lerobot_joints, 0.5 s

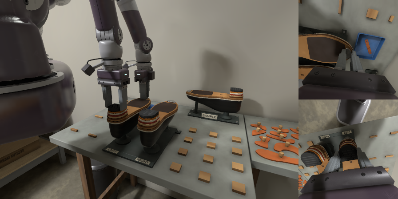R joints -46 17 40 104 0 19 15, 279 42 168, 1 0 -100, -52 85 0, 52. L joints -4 46 11 100 -1 23 -54, 464 160 139, 1 0 -100, 85 52 1, 18. Torso joints 803. Base. Camera 107 -452 359, 50 80 -32, 85 -53 -1
{"right_j1.pos": -46.4, "right_j2.pos": 17.0, "right_j3.pos": 40.0, "right_j4.pos": 104.2, "right_j5.pos": -0.4, "right_j6.pos": 18.6, "right_j7.pos": 15.2, "right_grip.pos": 56, "left_j1.pos": -4.2, "left_j2.pos": 45.6, "left_j3.pos": 11.0, "left_j4.pos": 99.7, "left_j5.pos": -0.6, "left_j6.pos": 23.4, "left_j7.pos": -53.7, "left_grip.pos": 19, "t1.pos": 803.4, "forward.pos": 0.0, "left.pos": 0.0, "turn_left.pos": 0.0}

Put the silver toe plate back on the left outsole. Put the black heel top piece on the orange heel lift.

{"right_j1.pos": -46.3, "right_j2.pos": 18.0, "right_j3.pos": 40.2, "right_j4.pos": 103.5, "right_j5.pos": 0.3, "right_j6.pos": 18.4, "right_j7.pos": 14.6, "right_grip.pos": 45, "left_j1.pos": -4.2, "left_j2.pos": 46.8, "left_j3.pos": 11.3, "left_j4.pos": 98.9, "left_j5.pos": -0.2, "left_j6.pos": 23.2, "left_j7.pos": -54.1, "left_grip.pos": 0, "t1.pos": 801.0, "forward.pos": 0.0, "left.pos": -0.1, "turn_left.pos": 0.0}
